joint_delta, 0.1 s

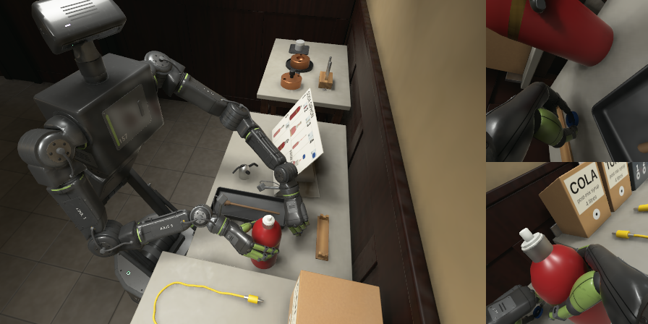R joints 16 10 -38 94 -31 -44 126, 581 -29 143, 65 64 -41, 71 -71 1, 90, tips 15 -7 124, 21 102 125, 4 95 126, -13 97 122, -28 99 105. L joints 56 18 -67 48 75 -35 -61, 658 106 41, 40 14 -91, -33 94 0, 14, tips 15 -26 124, 15 -65 125, 7 -44 65, -10 -41 58, -22 -41 52. Torso joints 454. Base. Camera 698 -476 966, -29 63 -72, 90 43 1

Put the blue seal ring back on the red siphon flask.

R501500499500505498498485t502539501i500486503m500480498r501494500l500500500 L508508489516498497518486t501494499i501506498m500500500r500500500l501500500 B500500500
